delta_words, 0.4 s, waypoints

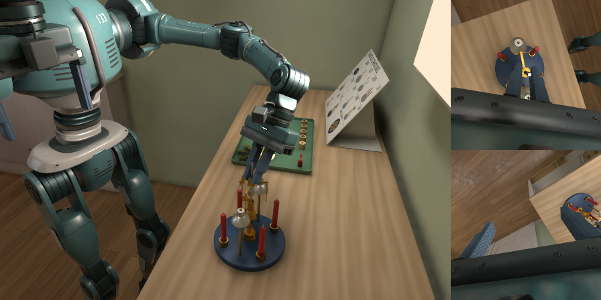R -265 194 415, 0 100 0, 56 0 83, 110. L 53 394 523, -35 88 -31, -67 0 74, 14. Base. Camera 598, -1 53 85, 100 1 0

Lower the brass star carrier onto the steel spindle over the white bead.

R right 0 L right 0 open 15 B500500500
